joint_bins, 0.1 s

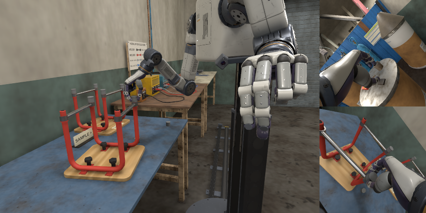R joints 6 13 -28 130 -6 -98 33, 438 -122 1006, 0 0 -100, 100 -6 0, 21, tips 15 27 124, 24 63 125, 6 63 125, -10 43 56, -22 42 51. L joints -49 141 -51 136 -13 -87 -172, 288 603 1104, 28 49 -82, -62 -57 -55, 40, tips 15 -19 124, 23 -74 126, 6 -75 125, -10 -40 66, -21 -39 60. Torso joints 850. Base. Camera 462 830 1201, -15 -96 -25, -98 17 -4

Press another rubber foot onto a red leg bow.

128 128 128 127 128 128 128 20 127 120 130 129 132 129 128 132 130 128 128 128 128 128 128 128 128 128 128 128 128 128 108 128 128 128 128 128 128 128 128 128 128 128 128 128 128 128 128 128 128 128
